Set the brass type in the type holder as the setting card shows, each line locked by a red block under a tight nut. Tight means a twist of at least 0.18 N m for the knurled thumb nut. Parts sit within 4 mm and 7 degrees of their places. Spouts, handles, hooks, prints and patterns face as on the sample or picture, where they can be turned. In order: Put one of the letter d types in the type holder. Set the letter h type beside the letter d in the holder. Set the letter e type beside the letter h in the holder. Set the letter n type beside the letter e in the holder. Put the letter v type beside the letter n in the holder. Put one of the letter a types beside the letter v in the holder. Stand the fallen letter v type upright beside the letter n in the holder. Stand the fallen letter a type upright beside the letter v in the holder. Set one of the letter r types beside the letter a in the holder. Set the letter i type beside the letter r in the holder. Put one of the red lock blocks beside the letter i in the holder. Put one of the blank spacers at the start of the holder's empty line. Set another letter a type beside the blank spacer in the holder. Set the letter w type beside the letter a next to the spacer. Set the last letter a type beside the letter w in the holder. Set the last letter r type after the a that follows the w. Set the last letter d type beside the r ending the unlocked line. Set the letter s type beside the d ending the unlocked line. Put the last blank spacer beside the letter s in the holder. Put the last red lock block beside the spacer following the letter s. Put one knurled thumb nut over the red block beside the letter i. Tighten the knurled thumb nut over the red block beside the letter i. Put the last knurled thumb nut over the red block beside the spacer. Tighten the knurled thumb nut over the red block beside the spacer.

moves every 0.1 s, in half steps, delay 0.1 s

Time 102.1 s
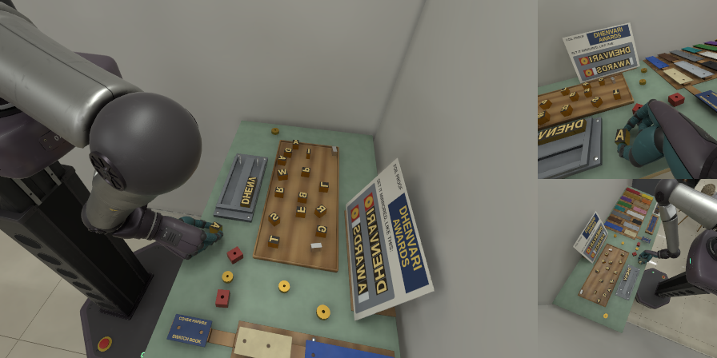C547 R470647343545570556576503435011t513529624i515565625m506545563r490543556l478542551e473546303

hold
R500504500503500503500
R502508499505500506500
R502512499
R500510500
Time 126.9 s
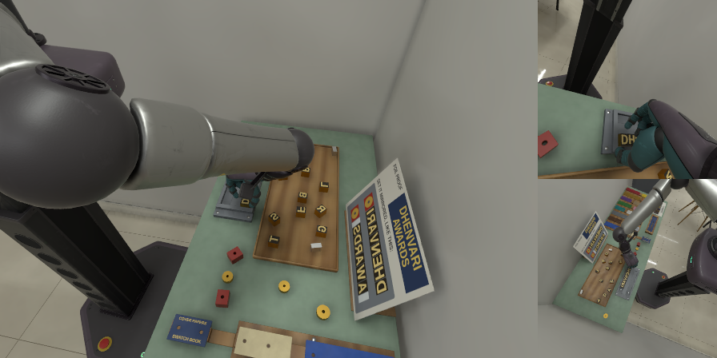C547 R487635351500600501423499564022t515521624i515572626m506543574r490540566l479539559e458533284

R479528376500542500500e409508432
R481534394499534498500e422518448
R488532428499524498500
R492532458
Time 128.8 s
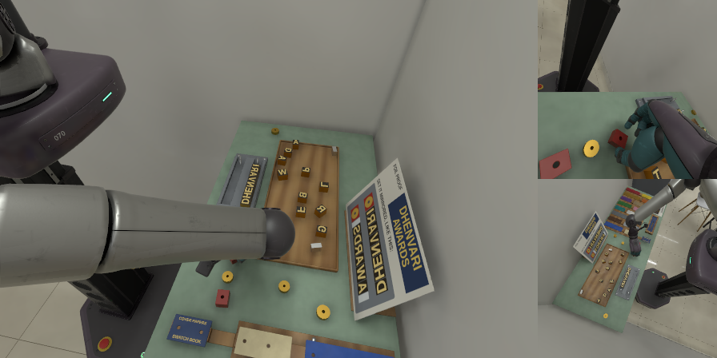C547 R484646328500600500443500582021t515521624i515572626m506543574r490540566l479539559e444539274

R498516501500500500500t500505500i500494500
Rt500506500i500494500
Rt500506500i500494500
Rt500505500i500494500
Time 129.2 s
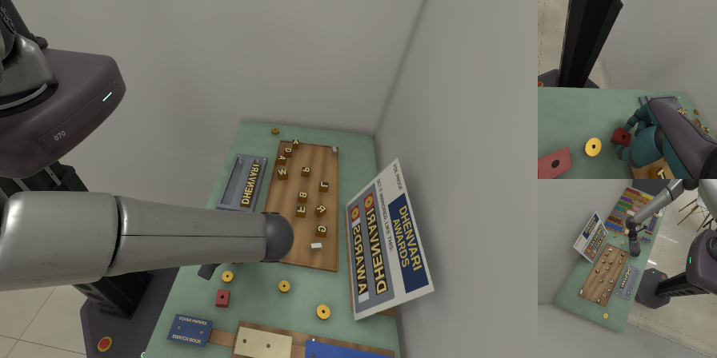C547 R484648328500600500443500582012t515527625i516565626m506543574r490540566l479539559e444540274

Rt500503499i500496499
Rt501508497i501492497m500500497r500500497l500500498
R500498500
R500486500t501510498i501490498r500500497l501500497
R498470501i501491498m500500497r500500497
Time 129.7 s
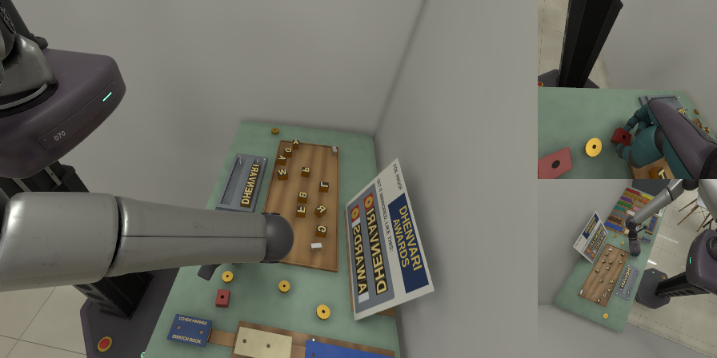C547 R484648328500600500443500582011t515528624i515563626m506543572r490540563l479539557e444540274

R498452504500504500500m500500497r500500497l501501498
R498440510500510500500m500500497r500500497l500500498
R503438526500526500500m500500497r500500497l500500498
R506444549500546500500e477464488
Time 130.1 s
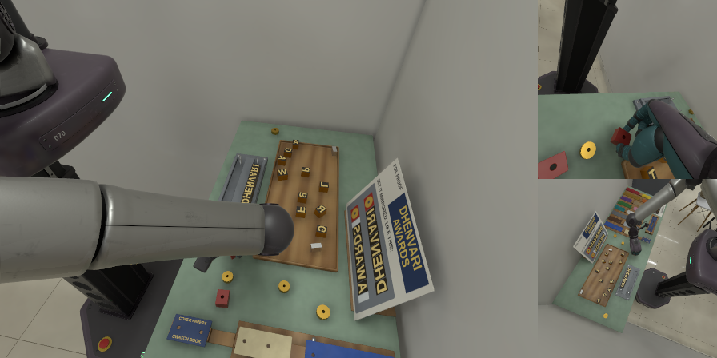C547 R484640330500600500447500585011t515528625i515563626m506544568r490540560l479540555e442534273

R510454572500568500500m500500497r500501498l500501498e474470487
R512460591502584499500e481466492
R515466601502594499500
R514470607502598499500m500501499r500501499l500501499
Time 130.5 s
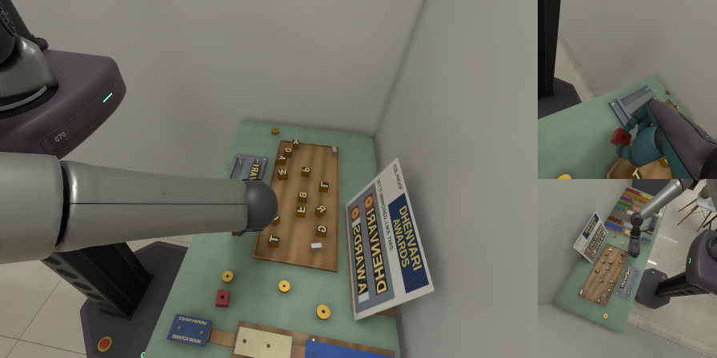C547 R486633342501600500486501599011t515528625i515563626m506544565r490541558l478541553e440527272

R514478610502598499500
R514482612502596499500
R514486612502594499500
R515488611502594499500e653382705
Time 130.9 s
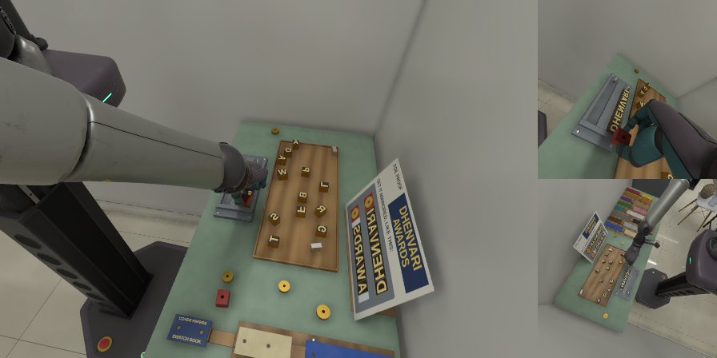C547 R489630361500600500540500592011t515528625i515563626m506545565r490542558l478541552e455510285

R518492609502596499500e639414725
R519496606500598497500e614450727
R518500604497598497500e589482718
R516502605496598498500
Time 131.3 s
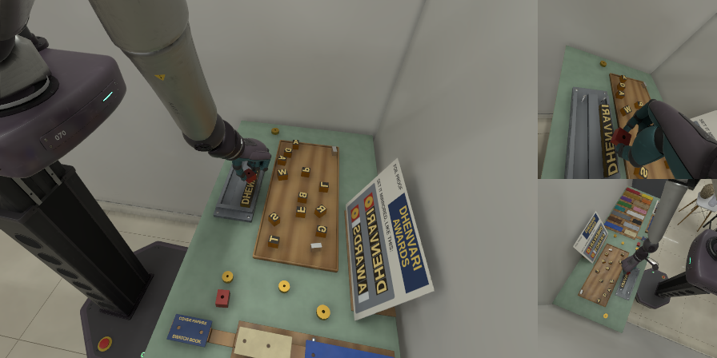C547 R492630379500600502582499558011t515528625i515563626m506545565r490542558l478541552e475499321

R515506604496596498500
R512510604497594500500
R509514593497586500500e523544643
R506518580498574501500
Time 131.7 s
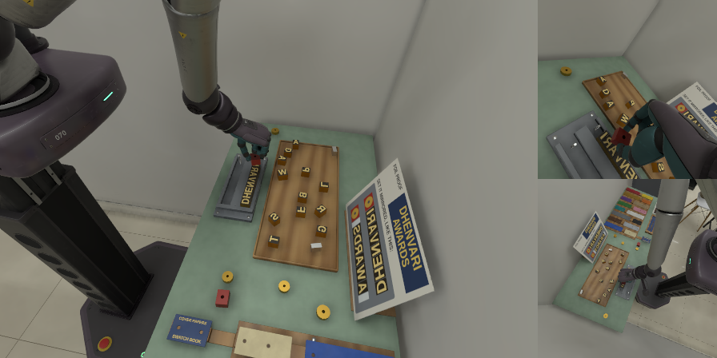C547 R495631395501600500600499508011t515528625i515563626m506545565r490542558l478541552e482503349

R501522558500554500500
R501526536500534500500
R498520517499518498500
hold
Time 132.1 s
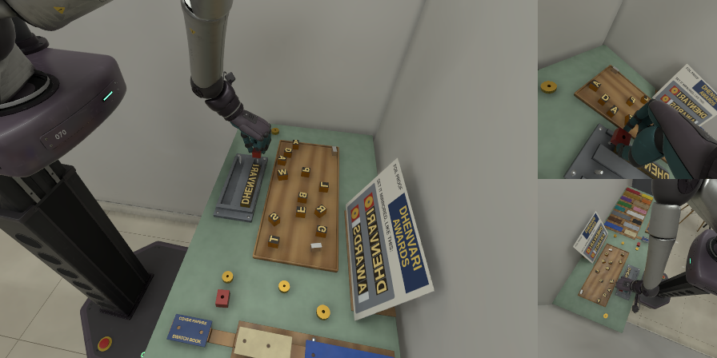C547 R496635403500600499599500483011t515528625i515563626m506545565r490542558l478541552e483510359

hold
R497500500
hold
hold
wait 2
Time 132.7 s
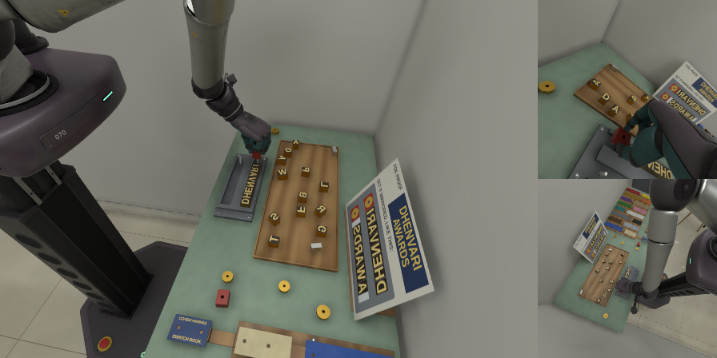C547 R496636403501600499598499482011t515528625i515563626m506545565r490542558l478541552e483511360

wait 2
R499498496503500500500
R500502490506498501500
R500504487508498501500t500509498
R498508488
R498508494
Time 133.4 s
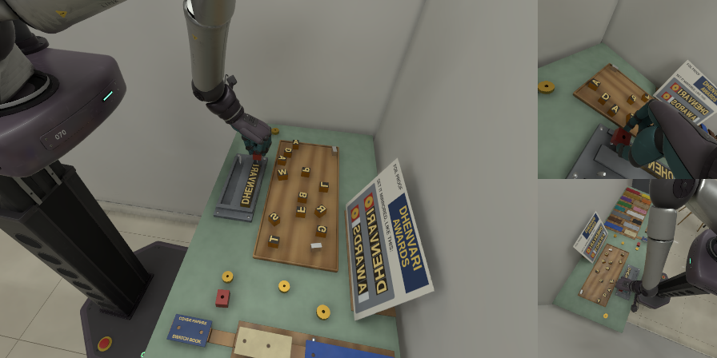C547 R496637402500600502599500483011t515528625i515563626m506545565r490542558l478541552e484511358

R497510497
R499510498
R499508498
hold
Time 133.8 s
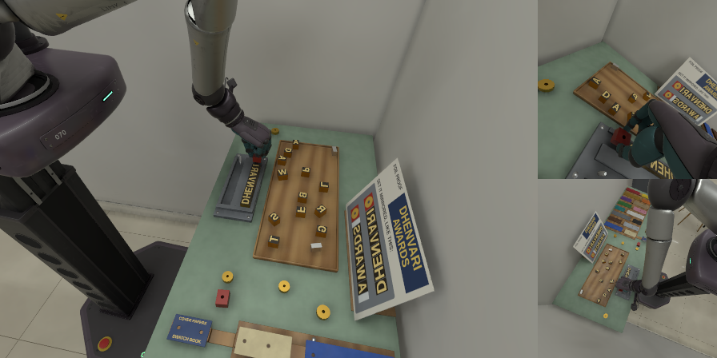C547 R496639402500600503599500483011t515528625i515563626m506545565r490542558l478541552e484513358

hold
hold
R497506500
R497512500
R497520500
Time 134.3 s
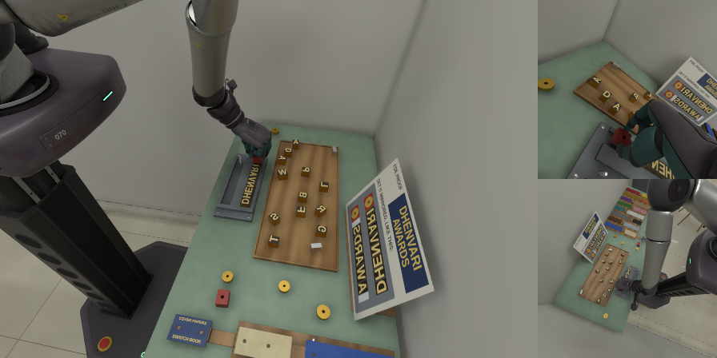C547 R496640402500600503599500483011t515528625i515563626m506545565r490542558l478541552e485514358

R499524498
R499522498
R497520497
R497512497
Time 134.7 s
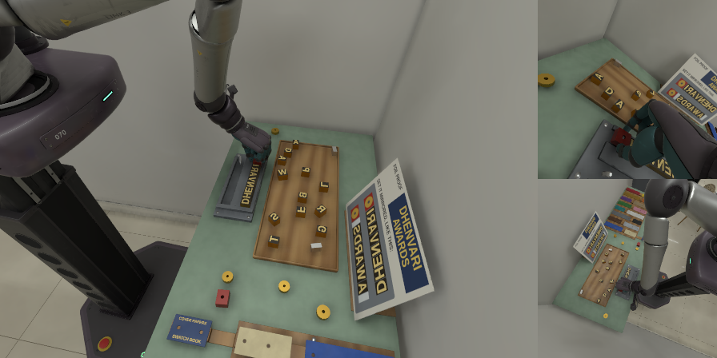C547 R496644402500600503599501483011t515528625i515563626m506545565r490542558l478541552e485517359

R499508498
R499504498
hold
hold
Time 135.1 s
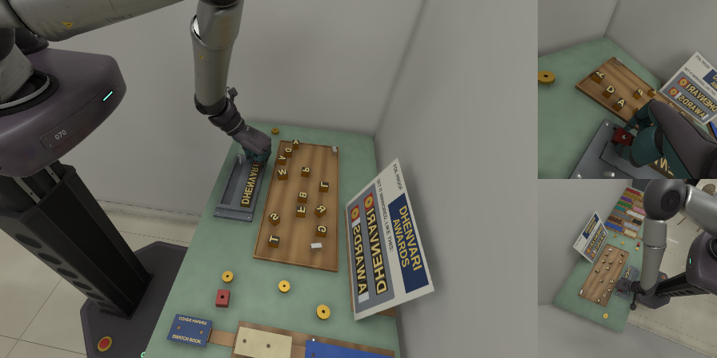C547 R496645402500600503599500483011t515527625i515563626m506545565r490542558l478541552e485519359

Rt500505499i501495499
Rt500501500i500500501
R497498500t500498500i500502500
R497496500t500500499i500501500
R497486500t500498499i499503499
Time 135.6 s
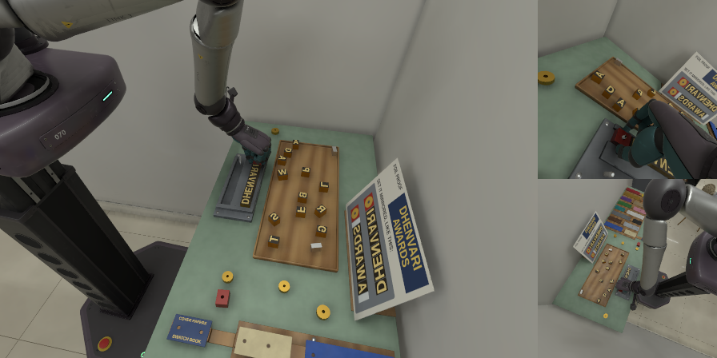C547 R496645402500600503599500483014t515525625i515564626m506545565r490542558l478541552e485518359

R499472496t500496500i499505500
R504458486500498500500t500493500i499509499m500499503r500500503l500499502
R510452471500496500500t500497500i500507500m500498504r500500504l501497503
R526460443500494500500i500504500m500500503r500499503l501498504e492452442
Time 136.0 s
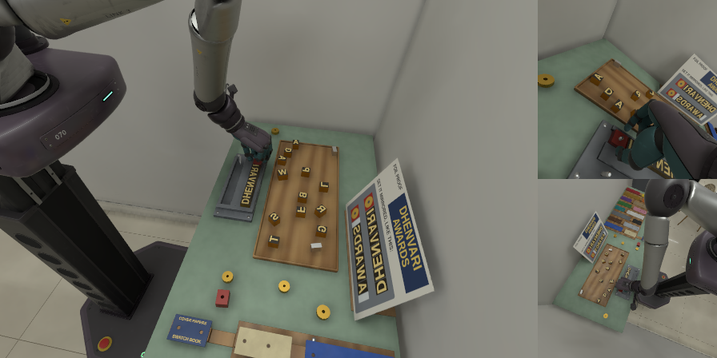C547 R496640401500600503599500484021t515521625i515570626m506544566r490542559l478541553e484513357

R540470416500492500500m500498504r500500502l501498503e490458421
R552482393500488500500i500499500m500500506r500500502l500500502
R559488382500486500500t500501500m500500505r500500502l500500502
R560492377499486498500l500500502
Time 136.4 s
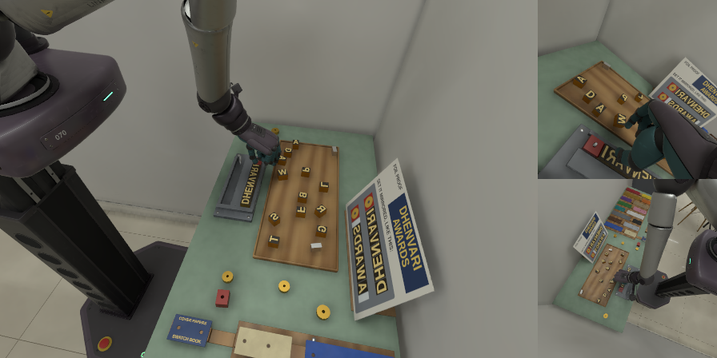C547 R503636388500600503599500489022t515521624i515573626m506542572r490541562l479539557e483506343

R561496376499486498500m500501501r499500502
R560498374497486500500l500500502
R562500373498486501500r500500502e473490403
R562502373498486501500
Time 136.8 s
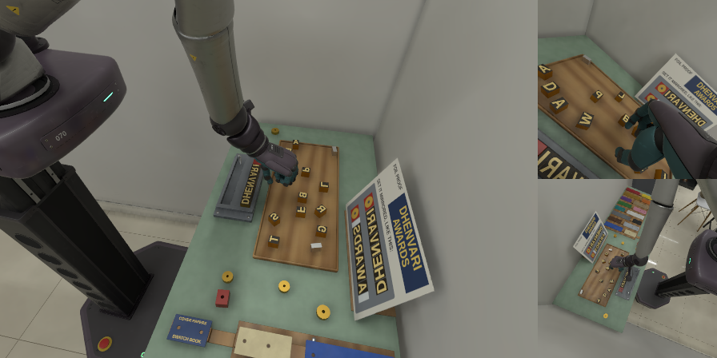C547 R514635368500600502600500497021t515522624i515572626m506543574r490541564l479539559e479503329

R562506373500486500500m500500501r500499501
R561508376499488498500r500499501
R558512378499488498500
R553514390499490498500
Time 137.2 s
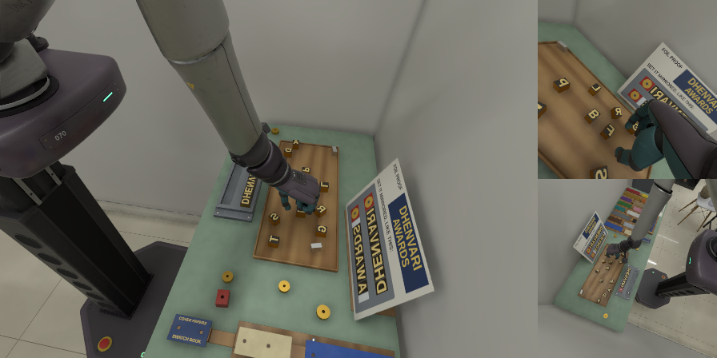C547 R524637348499600501600501504021t515522624i515572626m506543574r490540566l478539560e474504314

R544518408499490498500
R529522438
R517524463
R507520484
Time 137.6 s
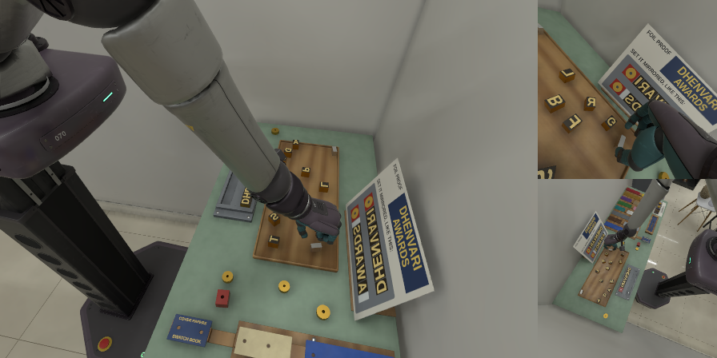C547 R531640333500600501600500510021t515522624i515572626m506543574r490540566l478539560e471510305

hold
hold
hold
R497498500
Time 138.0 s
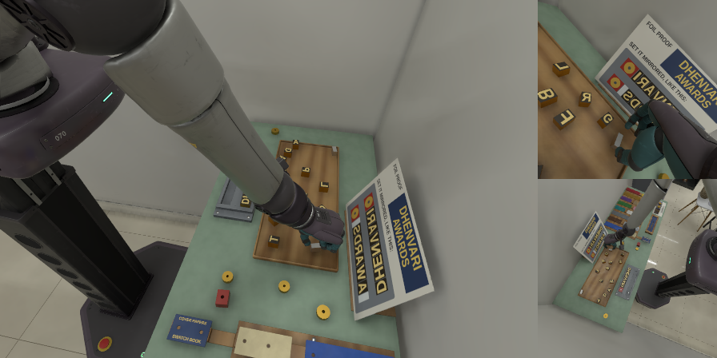C547 R532642332500600501600500510021t515522624i515572626m506543574r490540566l478539560e472511305

hold
R497502500
R498510501
R497520503
R497526503
R497524503t500505500i500494500
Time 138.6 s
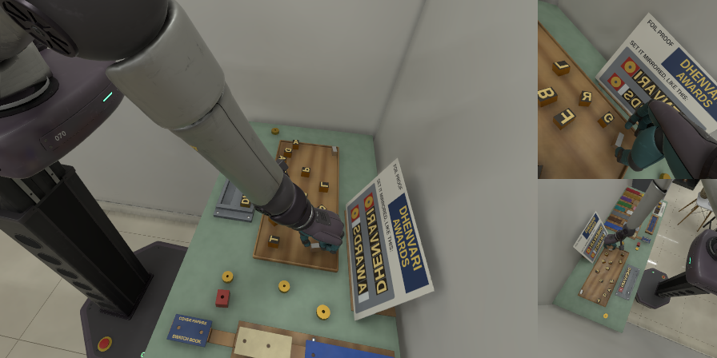C547 R532644332500600500600500510021t515522624i515572626m506543574r490540566l478539560e472514304

R498518501
R500510500t500505500i500493500
Rt500504500i500493500
Rt500504500i500493500
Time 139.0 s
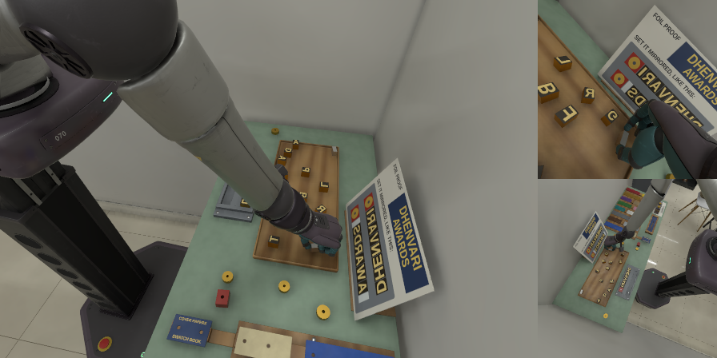C547 R532647333500600500600500510013t515527624i515566626m506543574r490540566l478539560e473516304

Rt501500500i500497499
Rt501505499i501494498m500500499r500500499l501501499
Rt501506498m500500497r500500497l501500497
R497492500t500508498i501494498
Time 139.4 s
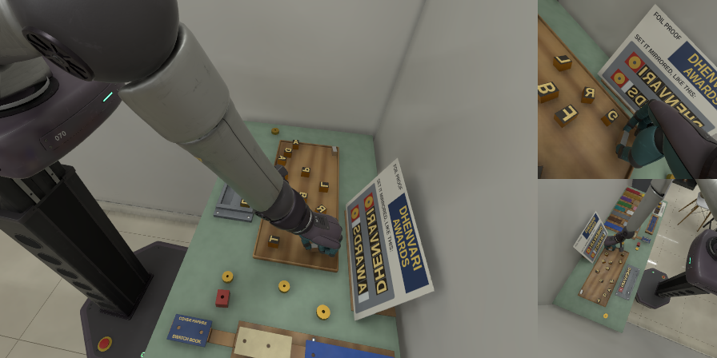C547 R532647333500600500600500510012t515527625i515563626m506543574r490540566l479539559e473516304

R497478500m500500497r500500497l500500497
R496460501t500506499m500500497r500500497
R491442502i501493499m500500497l500501498
R474438513498502501500
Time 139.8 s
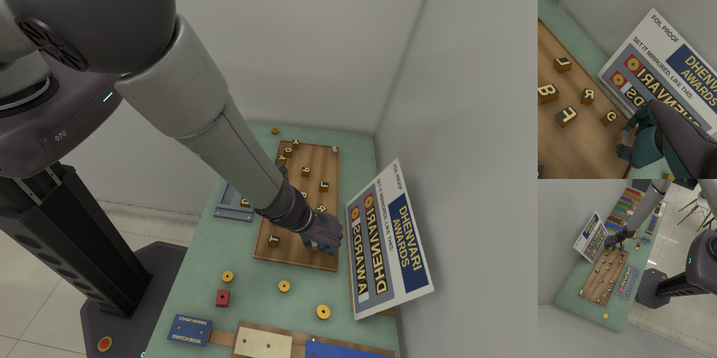C547 R532644333500600500600500509011t515527624i515563625m506544570r490540562l479539556e472512305

R449444529498506501500m500500497r500501498l500501498
R420458547498510501500e493446523
R397468560500514500500e495458522
R382476567500516500500e499472521
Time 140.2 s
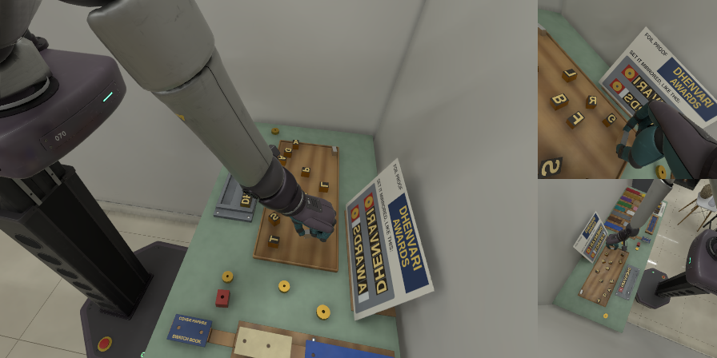C547 R523635338500600500600500506011t515527624i515563626m507544567r490541560l478540554e470502309

R376484569500518500500
R376488572500518500500
R374494574500518500500
R374498574500518500500
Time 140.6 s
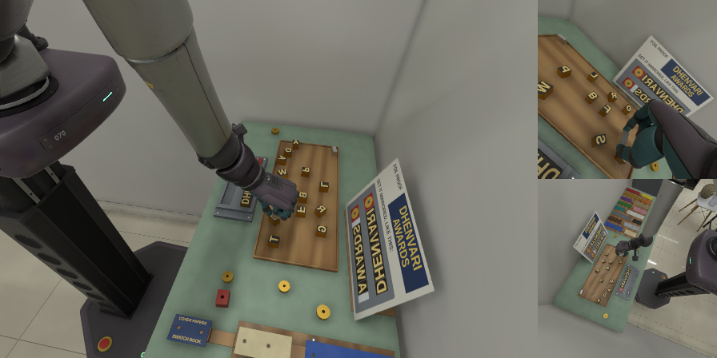C547 R504632349500600500600500496011t515527624i515563626m507544567r490541559l478540554e472500313

R373504572498518501500
R381510566498516501500e541566541
R394516560500514500500
R417522544500510500500
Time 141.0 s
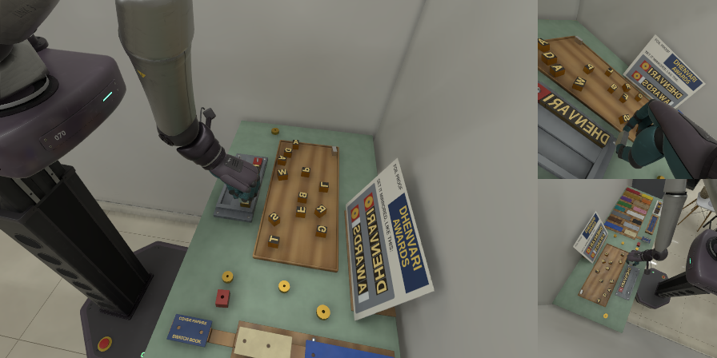C547 R484633361500600500599500486011t515527624i515563626m507544567r490541559l478540554e479510320

R446526528
R470524514
R487516506
hold
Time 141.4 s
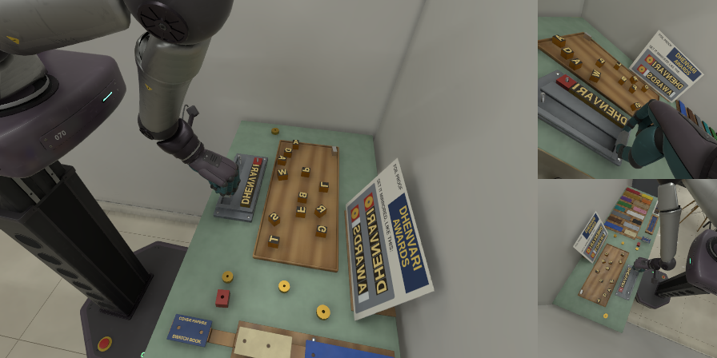C547 R475637366500600500598500483011t515527624i515563626m507544567r490541559l478540554e482519324

hold
hold
R499504496502502496500
R499512496502502493500
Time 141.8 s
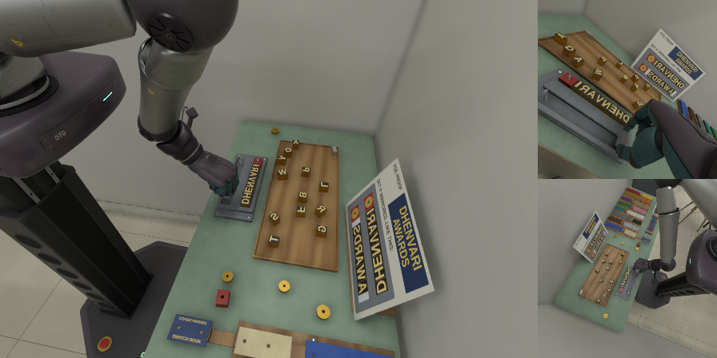C547 R475638366500600500598500483011t515527624i515563626m507544567r490541559l478540554e482519324

R499522496502502493500
R499526496502502493500
R497528497
R497526497t502507498i501494498m500501499r500501499
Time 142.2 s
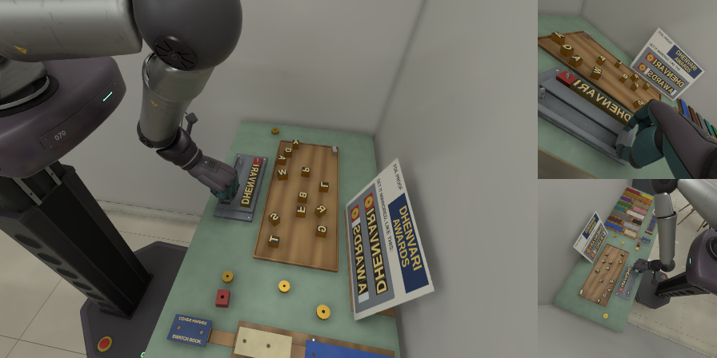C547 R475642365504600501598496481011t515527624i515563626m507544567r490541559l478540554e483525324

R497520497
R497514497
R497508497
hold
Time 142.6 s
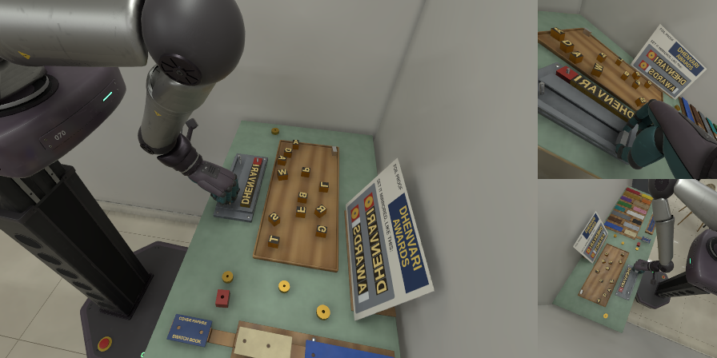C547 R475645365504600501598496481012t516527624i516562625m507545566r490542559l478540553e483528324

hold
Rt500505499i500496499
R499498498t500502500i500499500
Rt500499500i500501500
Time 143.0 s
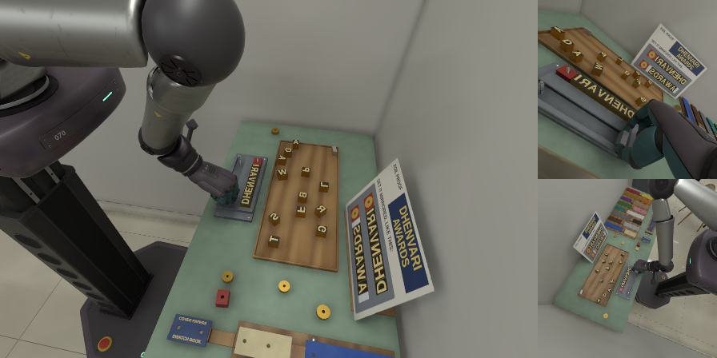C547 R475645365504600501598496481012t516526624i515563626m507545566r490542559l478540553e483528324

R499496498
R499484498t500497500i500503500
R500470500t500496500i500505500
R509458508500500503500t500494500i500508500m500500502r500499503l500500502
